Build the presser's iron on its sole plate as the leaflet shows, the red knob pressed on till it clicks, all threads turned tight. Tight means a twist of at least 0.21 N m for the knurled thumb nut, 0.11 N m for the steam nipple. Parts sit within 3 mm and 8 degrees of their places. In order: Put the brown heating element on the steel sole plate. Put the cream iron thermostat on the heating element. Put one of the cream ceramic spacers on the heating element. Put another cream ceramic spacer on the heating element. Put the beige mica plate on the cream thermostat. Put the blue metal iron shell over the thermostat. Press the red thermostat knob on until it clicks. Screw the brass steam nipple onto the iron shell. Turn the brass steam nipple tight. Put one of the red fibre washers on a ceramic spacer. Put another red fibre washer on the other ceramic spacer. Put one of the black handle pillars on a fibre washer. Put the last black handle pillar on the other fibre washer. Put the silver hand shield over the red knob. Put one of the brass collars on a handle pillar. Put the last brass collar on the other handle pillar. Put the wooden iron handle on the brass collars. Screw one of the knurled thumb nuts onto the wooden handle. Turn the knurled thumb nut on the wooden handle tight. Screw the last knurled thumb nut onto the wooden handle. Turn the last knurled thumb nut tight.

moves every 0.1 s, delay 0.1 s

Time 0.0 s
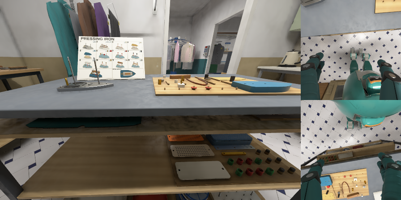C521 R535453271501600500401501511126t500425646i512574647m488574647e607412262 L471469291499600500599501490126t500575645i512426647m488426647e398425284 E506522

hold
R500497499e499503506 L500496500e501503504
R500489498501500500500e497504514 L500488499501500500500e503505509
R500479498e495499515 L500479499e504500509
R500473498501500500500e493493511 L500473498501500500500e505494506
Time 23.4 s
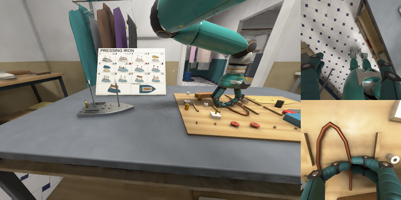C523 R580552349501600500400501505001t500490629i512508630m488508630e509476332 L429478228500600499561500579126t500575645i512426647m488426647e396449169 E448523

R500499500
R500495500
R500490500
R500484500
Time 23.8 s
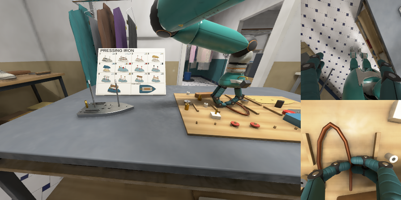C523 R580550349500600500400500505001t500490629i512508631m488508630e509476332 L429478229500600499561500579126t500575645i512426647m488426647e396449169 E448523

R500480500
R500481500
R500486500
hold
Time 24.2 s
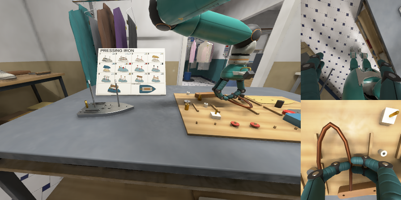C523 R580542349501600501400501505001t500491629i512508631m488508630e508471332 L429478228500600499561500579126t500575645i512426647m488426647e396449169 E448523

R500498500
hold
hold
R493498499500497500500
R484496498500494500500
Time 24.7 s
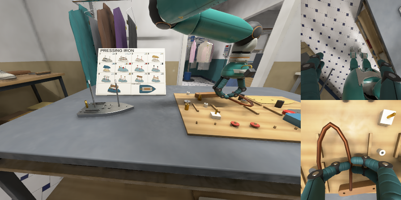C523 R579541348500600501400500504001t500490629i512508631m488508630e507470331 L429478229500600499561500579126t500575645i512426647m488426647e396449169 E448523

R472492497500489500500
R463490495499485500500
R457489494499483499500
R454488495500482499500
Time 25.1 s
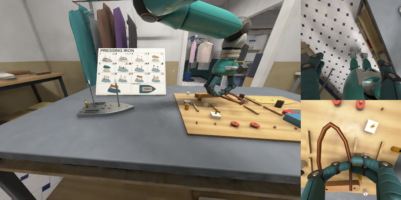C523 R567538347500600500401500487001t500490629i512508631m488508630e498468325 L429478228500600499561500579126t500575645i512426647m488426647e396449169 E448523

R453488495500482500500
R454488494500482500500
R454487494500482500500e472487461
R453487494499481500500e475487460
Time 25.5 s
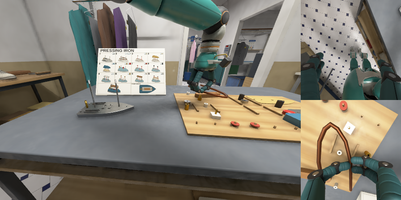C523 R547533344501600501408502460001t500490629i512508631m488508630e483464310 L429478229500600499561500579126t500575645i512426647m488426647e396449169 E448523

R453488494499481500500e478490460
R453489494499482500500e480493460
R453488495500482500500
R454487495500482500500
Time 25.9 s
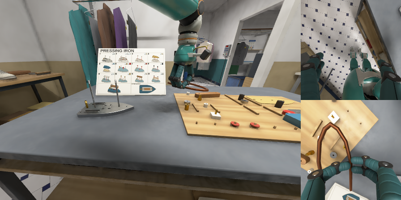C523 R526528342502600500423501436001t500491629i512508631m488508630e473460292 L429478229500600499561500579126t500575645i512426647m488426647e396449169 E448523

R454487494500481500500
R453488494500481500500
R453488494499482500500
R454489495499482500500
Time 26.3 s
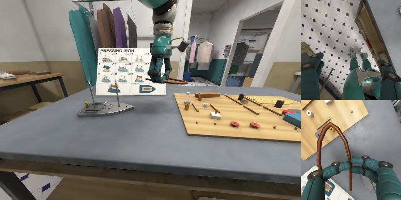C523 R506522339502600501444502417001t500491629i512508631m488508630e468458275 L429478228500600499561500579126t500575645i512426647m488426647e396449169 E448523

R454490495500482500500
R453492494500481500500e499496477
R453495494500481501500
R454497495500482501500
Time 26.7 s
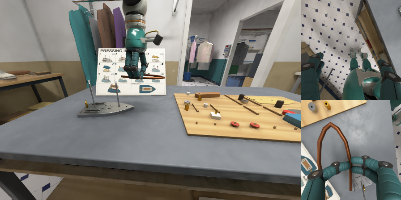C523 R485518336502600501469502405001t500490629i512508631m488508630e467457264 L429478228500600500561500579126t500575645i512426647m488426647e396449169 E448523

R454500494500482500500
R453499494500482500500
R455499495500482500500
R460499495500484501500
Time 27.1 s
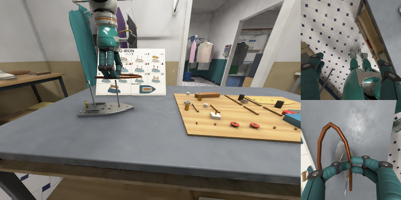C523 R465518334502600501496501400001t500490629i512508631m488508630e467458259 L429478228500600499561500579126t500575645i512426647m488426647e396450169 E448523

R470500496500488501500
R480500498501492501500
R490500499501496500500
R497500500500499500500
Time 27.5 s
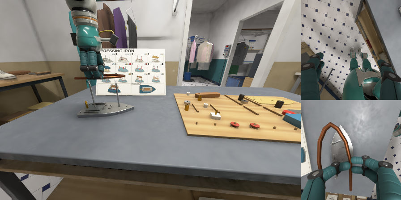C523 R453518332502600502512502401000t500490629i512508630m488508630e467459258 L429478228500600499561500579126t500575645i512426647m488426647e396449169 E448523

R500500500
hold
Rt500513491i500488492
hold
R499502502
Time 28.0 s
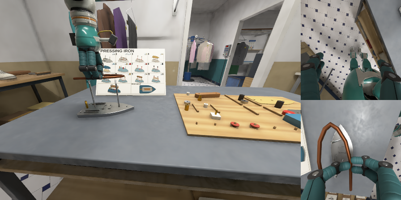C523 R453518332502600502512501401001t500490629i512508630m488508630e467460258 L429478228500600499561500579126t500575645i512426647m488426647e396450169 E448523

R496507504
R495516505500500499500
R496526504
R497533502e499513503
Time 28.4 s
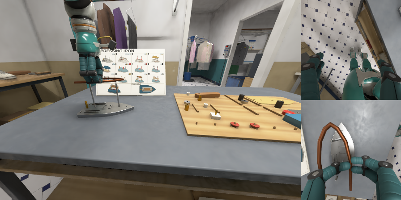C523 R451523334503600502512501401000t500490629i512508630m488508630e466461260 L429478228500600499561500579126t500575645i512426647m488426647e396450169 E448523

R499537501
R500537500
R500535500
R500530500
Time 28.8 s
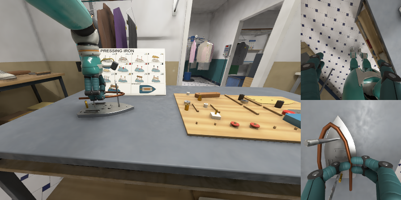C523 R451539334503600502512501401000t500490629i512508630m488508630e466468261 L429478228500600499561500579126t500575645i512426647m488426647e396449169 E448523

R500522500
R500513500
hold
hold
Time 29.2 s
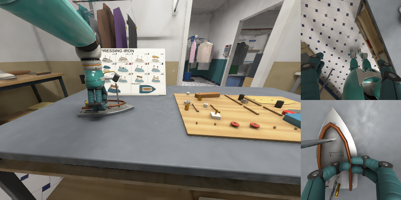C523 R451547334503600502512501401000t500490629i512508630m488508630e466473262 L429478228500600500561500579126t500575645i512426647m488426647e396449169 E448523

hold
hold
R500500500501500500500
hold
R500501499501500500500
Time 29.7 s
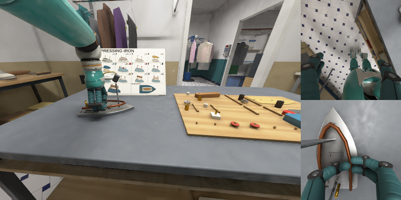C523 R451547334503600503512502401000t500490629i512508630m488508630e466473262 L429478228500600499561500579126t500575645i512426647m488426647e396449169 E448523

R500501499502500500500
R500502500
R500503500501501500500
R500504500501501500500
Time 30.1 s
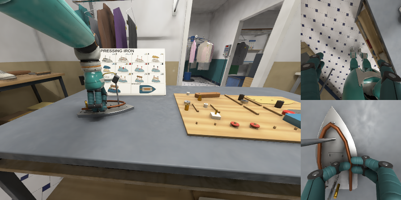C523 R451548334502600504512504401000t500490629i512508630m488508630e466474261 L429478228500600499561500579126t500575645i512426647m488426647e396449169 E448523

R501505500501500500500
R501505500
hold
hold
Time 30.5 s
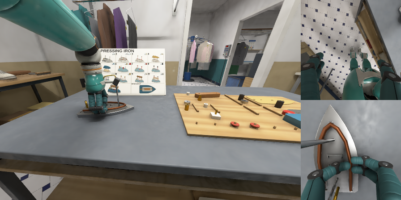C523 R451550334502600505512505401000t500490629i512508631m488508630e466475260 L429478228500600499561500579126t500575645i512426647m488426647e396449169 E448523

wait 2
Rt500510494i500491494m500491495
Rt500504498i500497498m500497498
Rt500499500i500501500m500501500
Rt500498500i500502500m500502500
R500501500t500496500i500503500m500503500
Rt500495500i500505500m500505500
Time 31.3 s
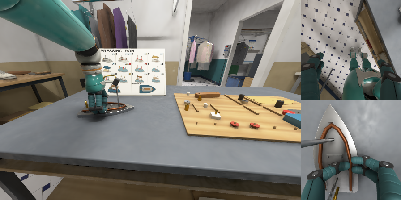C523 R451550334502600505512505401003t500489629i512509631m488509630e466475260 L429478228500600499561500579126t500575645i512426647m488426647e396449169 E448523

Rt500494500i500507500m500507500
hold
Rt500497500
hold
